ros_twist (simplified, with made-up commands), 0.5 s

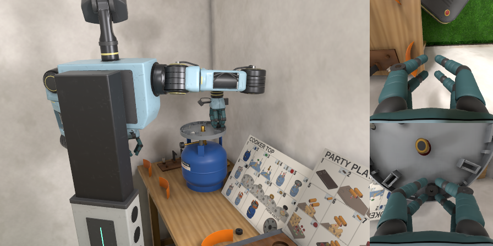R 436 -312 994, 0 0 -100, 90 43 0, 13, tips 19 -14 131, 19 15 131, -19 15 131, -19 -15 131. L 383 116 848, 0 0 -100, -57 82 0, 12, tips 18 14 131, 19 -14 131, -19 -14 131, -19 14 131. Base. Camera -959 -549 1466, 91 26 -31, 26 -97 -5

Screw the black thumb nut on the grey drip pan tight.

right_twist: {linear: {x: 0.002, y: -0.001, z: 0.000}, angular: {x: 0.00, y: 0.00, z: 0.01}}
right_gripper: {position: 0.005}
right_thumb: {thumb_x: 0.000, thumb_y: 0.008, thumb_z: 0.000}
right_index: {index_x: 0.000, index_y: -0.008, index_z: 0.000}
right_middle: {middle_x: 0.000, middle_y: -0.011, middle_z: 0.000}
right_ring: {ring_x: 0.000, ring_y: 0.011, ring_z: 0.000}
left_twist: {linear: {x: 0.000, y: 0.000, z: 0.000}, angular: {x: 0.00, y: 0.00, z: 0.00}}
left_gripper: {position: 0.012}
left_thumb: {thumb_x: 0.000, thumb_y: 0.000, thumb_z: 0.000}
left_index: {index_x: 0.000, index_y: 0.000, index_z: 0.000}
left_middle: {middle_x: 0.000, middle_y: 0.000, middle_z: 0.000}
left_ring: {ring_x: 0.000, ring_y: 0.000, ring_z: 0.000}
cmd_vel: {linear: {x: 0.000, y: 0.000}, angular: {z: 0.000}}
